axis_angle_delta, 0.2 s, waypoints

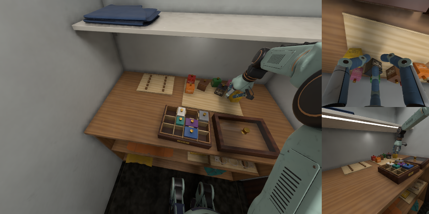R 585 -117 106, 22 1 -97, 35 93 9, 29, tips 0 -22 147, 20 11 146, -19 11 146. Base. Camera 66 222 560, 62 10 -78, 16 -99 0

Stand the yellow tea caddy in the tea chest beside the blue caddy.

position: 2.9 -3.9 0.0; rotation: 0.14 -0.48 -0.86 4.6; gripper: 2.8; thumb: 0.0 0.0 0.0; index: 0.0 0.0 0.0; middle: 0.0 0.0 0.0
base: 0.0 0.0 0.0
